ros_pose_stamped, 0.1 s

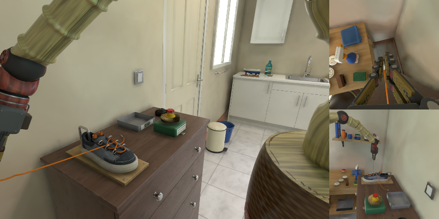R 825 142 151, 24 40 -89, 85 -53 -1, 4. Base. Camera 354 389 440, 18 -92 -33, -98 -20 1
pose: {position: {x: 0.8251, y: 0.1421, z: 0.1508}, orientation: {x: -0.849, y: -0.471, z: -0.208, w: 0.118}}
gripper: {position: 0.0044}
base: {forward: 0.0000, left: 0.0000, turn_left: 0.000}

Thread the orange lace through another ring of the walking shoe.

pose: {position: {x: 0.8287, y: 0.1492, z: 0.1514}, orientation: {x: -0.848, y: -0.471, z: -0.211, w: 0.121}}
gripper: {position: 0.0001}
base: {forward: 0.0001, left: 0.0000, turn_left: 0.000}
